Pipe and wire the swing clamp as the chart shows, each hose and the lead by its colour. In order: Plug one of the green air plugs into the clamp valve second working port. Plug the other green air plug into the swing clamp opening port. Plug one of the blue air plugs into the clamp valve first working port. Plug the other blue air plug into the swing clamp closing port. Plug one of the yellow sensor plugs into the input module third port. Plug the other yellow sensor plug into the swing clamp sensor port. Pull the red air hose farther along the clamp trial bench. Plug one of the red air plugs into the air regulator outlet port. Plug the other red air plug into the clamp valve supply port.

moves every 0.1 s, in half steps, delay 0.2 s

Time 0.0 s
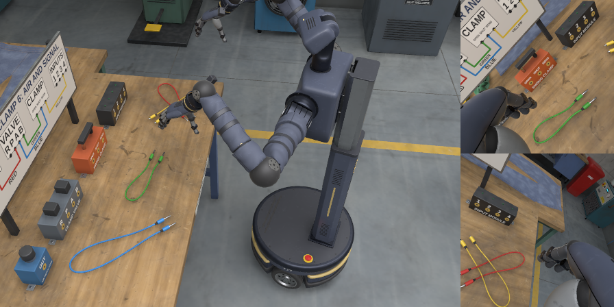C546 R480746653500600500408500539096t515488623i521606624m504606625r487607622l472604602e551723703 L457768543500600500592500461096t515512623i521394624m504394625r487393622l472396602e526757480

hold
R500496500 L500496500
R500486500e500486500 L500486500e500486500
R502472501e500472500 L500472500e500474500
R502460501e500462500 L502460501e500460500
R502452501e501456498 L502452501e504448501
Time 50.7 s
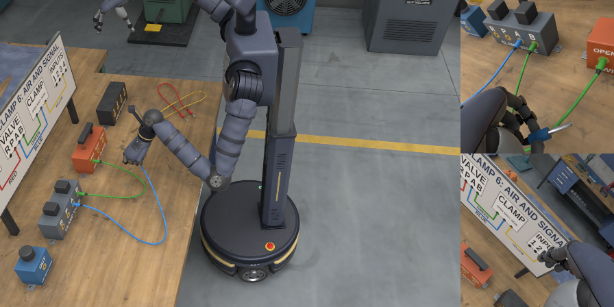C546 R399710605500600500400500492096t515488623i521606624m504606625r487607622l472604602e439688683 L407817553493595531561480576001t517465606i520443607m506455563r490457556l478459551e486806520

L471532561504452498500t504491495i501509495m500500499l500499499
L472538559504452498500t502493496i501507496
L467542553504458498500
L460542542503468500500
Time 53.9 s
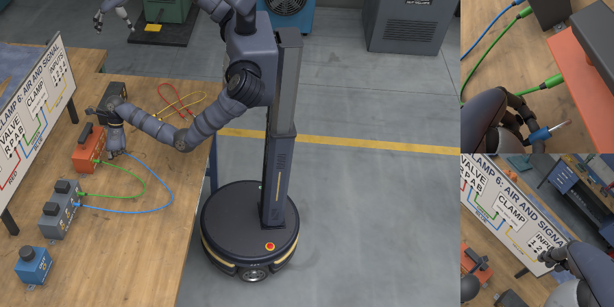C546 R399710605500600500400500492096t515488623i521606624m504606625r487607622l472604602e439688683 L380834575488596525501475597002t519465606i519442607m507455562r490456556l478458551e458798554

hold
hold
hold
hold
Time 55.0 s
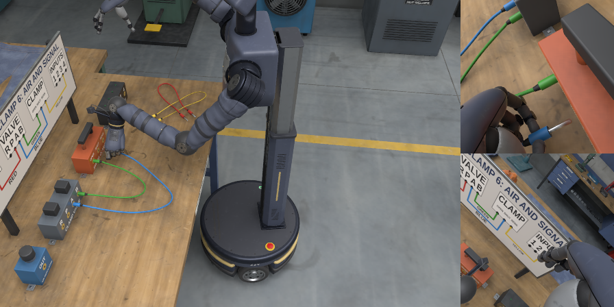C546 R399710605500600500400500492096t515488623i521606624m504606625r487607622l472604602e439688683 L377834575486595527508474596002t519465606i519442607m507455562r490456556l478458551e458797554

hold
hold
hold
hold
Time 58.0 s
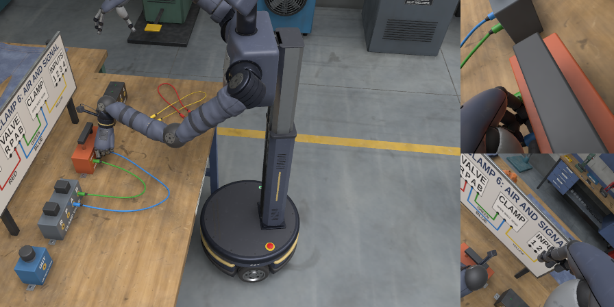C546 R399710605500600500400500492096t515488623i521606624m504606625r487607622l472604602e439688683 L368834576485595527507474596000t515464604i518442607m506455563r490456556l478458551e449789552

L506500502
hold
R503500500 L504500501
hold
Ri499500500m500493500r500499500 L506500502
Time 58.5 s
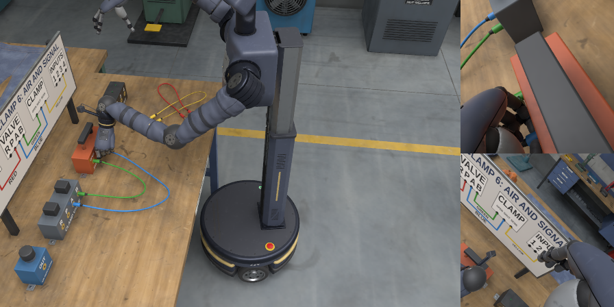C546 R399710605500600500400500492096t515488623i521606624m504606625r487607622l472604602e439688683 L368834576486595527508474596001t516464605i518442607m506455563r490456556l478458551e450789552

Ri497500500m500467494r500480501l501492504
Ri495500500m501444473r501448487l503463506
Ri495500500m502448456r502437457l507439486
Rm501470460r502456447l507444457
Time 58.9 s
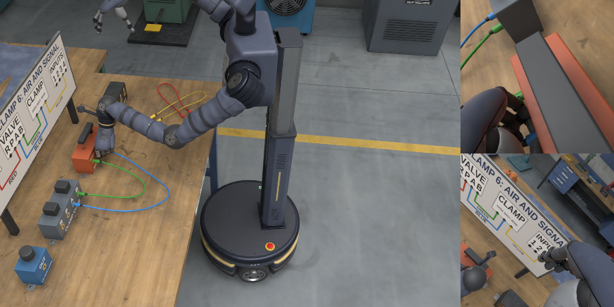C546 R399710605500600500400500492093t515488623i519606624m504586623r487595623l472600605e439688683 L368834576486595527508474596001t516464605i518442607m506455563r490456556l478458551e450789552

Rr502484459l505472452
Rm501498492r501498486l501496471 Lt502484491
Rm501500494r500500498l500501493
Rt500501500i500496501r500500497l500500497 Lt502486492i503515491
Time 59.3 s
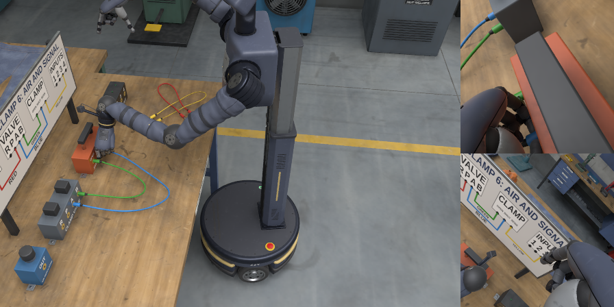C546 R399710605500600500400500492072t515488623i515605624m506544579r490540570l479538565e439688683 L368834576486595527508474596001t516464605i518442607m506455563r490456556l478458551e450789552

Rt500510501i500485501m500500497l500500498 L504500501t501493497i501507497
Rt500512502i500483498 Lt500501500i500501500
Rt500514500i500486494 L502500501t500502500i499499500
Rt500512494i501487483 Lt501503500i500497499
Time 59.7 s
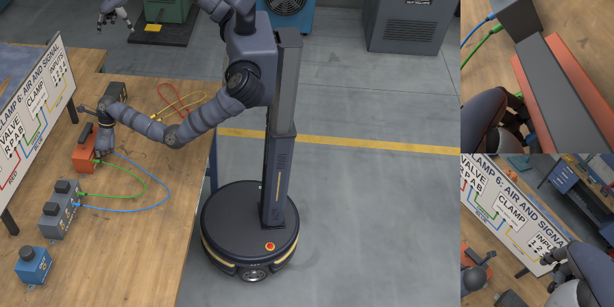C546 R399710605500600500400500492061t515493624i515595625m506544574r490540567l479539560e439688683 L368834576486595527508474596001t516465605i518442608m506455563r490456556l478458551e450789552

R503514507500504500500t500511489i501489485 Lt501504500i500497499
R505534514497508500500t500512484i501490490 L500498500t500507501i499492499m500501504r500501502l500501501
R509558521496512499500t501510487i501490497 L502486497t501506501i499492500m500502507r500502506l501503503
R513576527496516499500t501513492i500495500 L504474491i499492501m500502508r500502504l501502506
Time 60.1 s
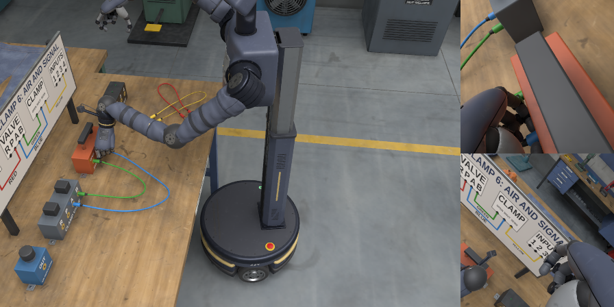C546 R399713606500600500400500494036t515509617i516577609m506544574r490540566l479539560e438689685 L369834576486595527508474596007t516469605i518439607m506455563r490456556l478458551e450789552

R516590529496520499500t501510497i500495500 L514462478499504502500i500498501m500500506r500502506l500501504
R517598532494522501500t500505499i500497500 L526450460496508502500m500499504r500501505l500501502
R518602533494522501500 L542446439494514501500i500502500m500499503r500501505l500500502e521510419
R520602534494522501500 L555446424493520503500r500500502e530502391
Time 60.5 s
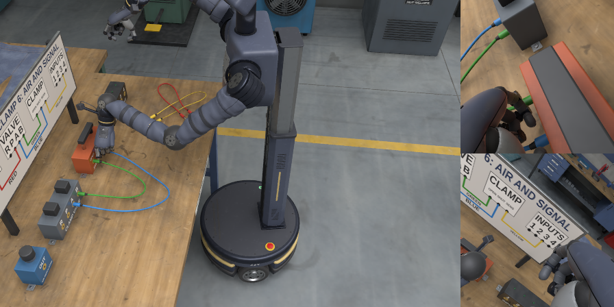C546 R402731612500600496400500508019t517523607i517570608m506544574r490540566l479539560e436696693 L371827573486595526510475596015t517474606i517431608m506457572r490459562l478460556e451790546

R518602533494524501500t501502500 L564450411493524503500r500500501l500500503e543504386
R518602533494524501500 L567454408493524503500e554502391
R519602536494522501500t500499500i500499500 L568460406493524503500
R519602536494522501500t500501499i501496499m500500499r500501499l500500499 L569464404493524503500
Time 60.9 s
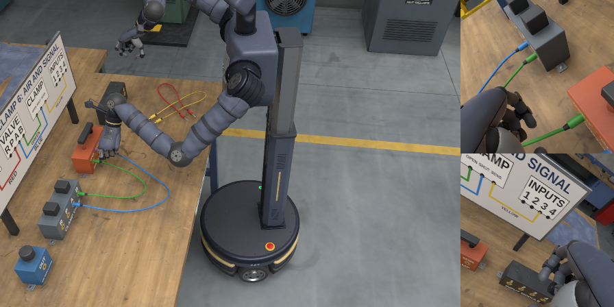C546 R406754620497600491403500525016t517524607i517568608m506543574r490540566l479539560e434706699 L383815555487596524525480595015t517474606i517432608m506456574r490460565l478461558e460791522

R517602535496522502500t500499500i500499500m500500501r500501500l501500500 L571466406495524504500
R517602535496522502500t500502500i500501500m500500501l501500500 L571466406494524505500
R520602534496524502500m500500501l500500501e491552506 L569466404494524505500e596460401
R520602534495524504500e492554504 L569466404495522504500e606444404
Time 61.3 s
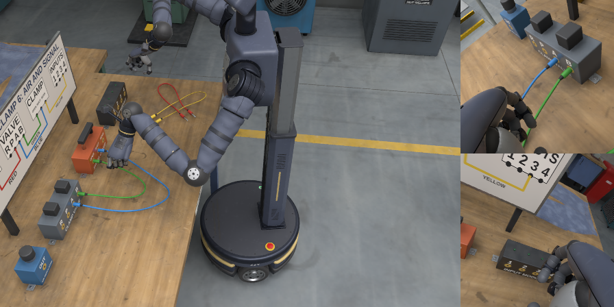C546 R410777627494599488409500541015t517525606i518566608m506543574r490541566l479539559e432718703 L399807534487597521543486589014t517474606i517432608m506456574r490460566l478461559e479788500

R518598533495522504500 L567466408495522504500e613438419
R517592532496520502500 L562468414495522506500e618432432
R515584531496518502500 L556472422496520505500e613420443
R513574527498516503500 L550474435496516505500e597444469
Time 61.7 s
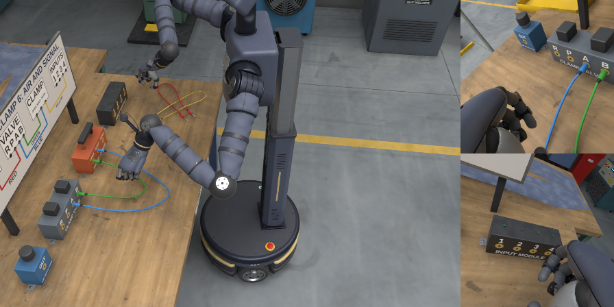C546 R414799634490598485418500557014t517526606i517568608m506543575r490541566l479539560e431730704 L414800513487597519558492581014t517474606i517432608m506456574r490460566l478461559e504775481

R511566523498516503500 L542474442496514505500e579502503
R511566523498516503500 L543476440498516503500e572546527
R512572524498516503500 L549474429496516505500e570548536
R514570522498516503500 L553472427496516505500
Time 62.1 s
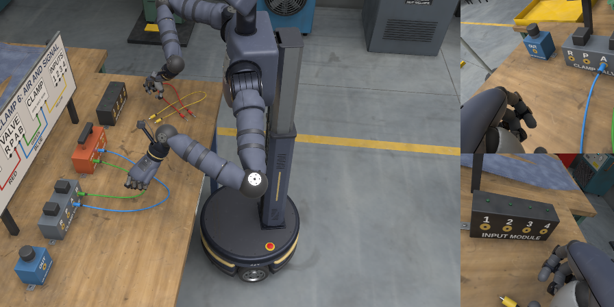C546 R416815640486598484426500567014t517526606i517568608m506543575r490541566l479539560e431741704 L424794499486597519569496572014t517474606i517432608m506456574r490460566l478461559e523773480

R512554518498512503500 L544476443496512505500
R508536513499508502500 L527484463498508503500
R503518507 L511492481
hold
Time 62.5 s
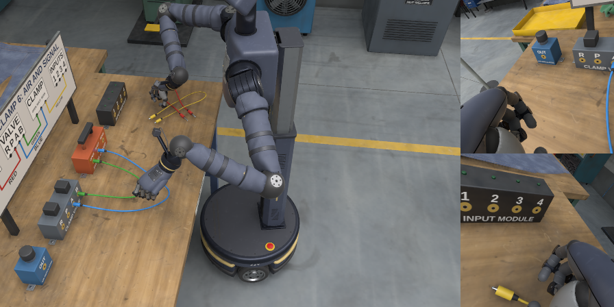C546 R419829645482597484433499574014t517526606i517568608m506543575r490541566l479539560e432750704 L434789485484597519576500565014t517474606i517432608m506456574r490460566l478461559e534779486

L500500500498500499500
hold
R498502499498500499500t500501500i500499500l500500499
R492510494495498496500t500503499i500497499m500500498r500500499
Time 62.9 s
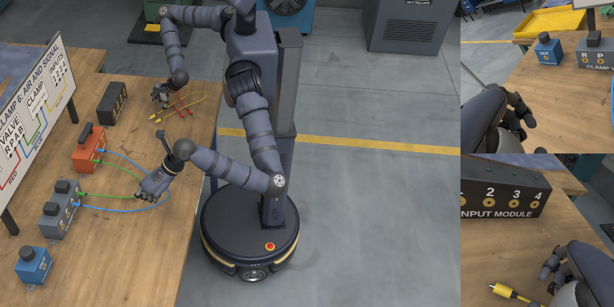C546 R419830645482597484433500575014t517526606i517568608m506543575r490541566l479539560e432751704 L435788484484597518577501564014t517474606i517432608m506456574r490460566l478461559e534779486

R484518488491494491500t500501500i500499500m500500499r500499500
R477526481488492486500t500503499i500497499m500500499r500500499
R475530480485490487500t500500501i500500501m500500501r500499500
R480532483488492489500
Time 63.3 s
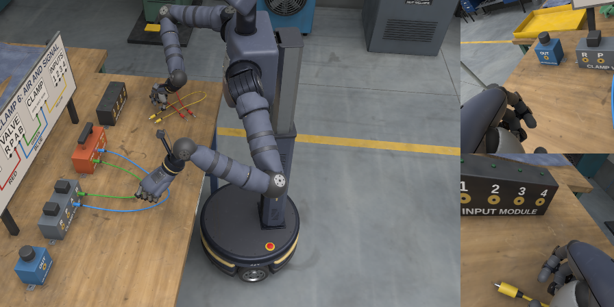C546 R417833643487597479432506573012t517528606i517566607m506543573r490540566l478539559e433751705 L435788484484597518577501564014t517474606i517432608m506456574r490460566l478461559e534779486

R485532489491494491500i500501500
R494528495t500499500
R497520500500500503500r500501500
R495512504507500510500
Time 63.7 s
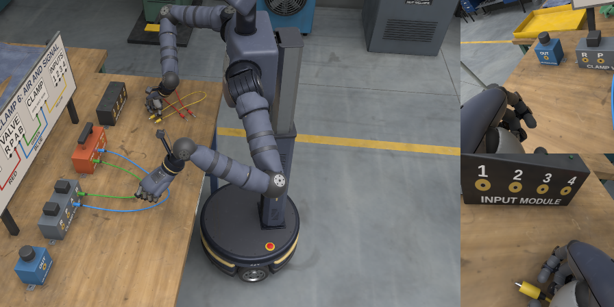C546 R413841639496596471429517568012t517528607i517566608m506543574r490540566l478539559e434753706 L435788484484597518577501564014t517474606i517432608m506456574r490460566l478461559e534779486

R493506507514500515500t500505500i500495501
R491508509515500516500
R493512507515500513500t500505500
R495514506i501494500
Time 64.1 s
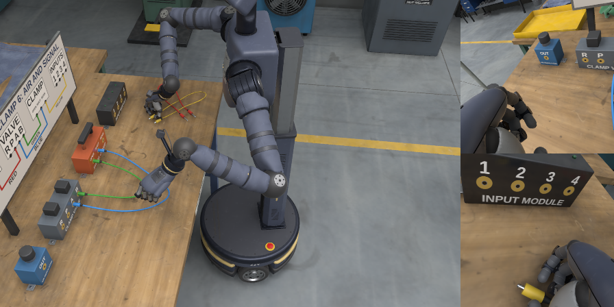C546 R411842640488597477428508569010t517528607i517564608m506543574r490540566l478539559e432754703 L436788484484597518577501564014t517474606i517432608m506456574r490460566l478461559e534779486

R500512503505500504500i501494499
Ri500497500
Rt501502498i501497498m500500499
Rt501509495i502491494m500500497r500500497l501501498
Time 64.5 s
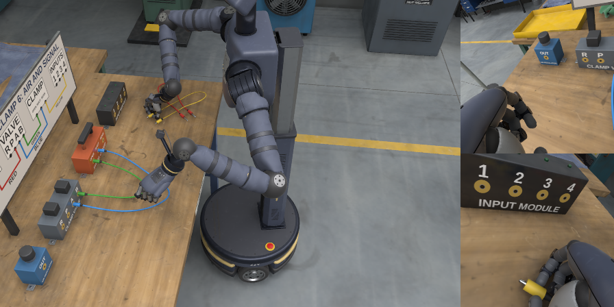C546 R410843642484597482427501569004t517533606i518559608m506543574r490541566l478539559e432756701 L435788484484597518577501564014t517474606i517432608m506456574r490460566l478461559e534779486

Rt502516491i503485490
Rt501512494i502488493m500500497l501501497
Rt501510496i501490496m500500497r500500497
R500496500t501506498i500493498m500500497l500500498
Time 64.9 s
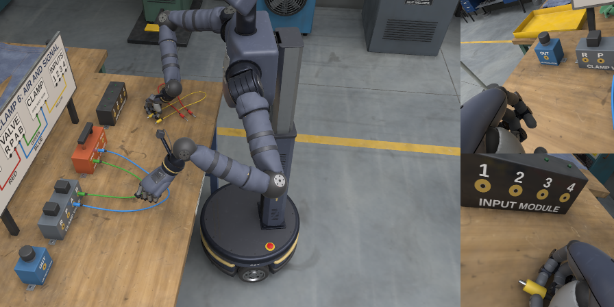C546 R410844641484597482427500569001t518534605i519557606m506543572r490541563l479540557e432756700 L435788484484597518577501564014t517474606i517432608m506456574r490460566l478461559e534779486

R500480500500502500500m500500497r500500497l500500498
R499460502500508500500t501507497m500500497r500500497l500500498
R499452504500520500500i502492496m500500497l500501498
R500452507500534500500m500500497r500501497l500501498
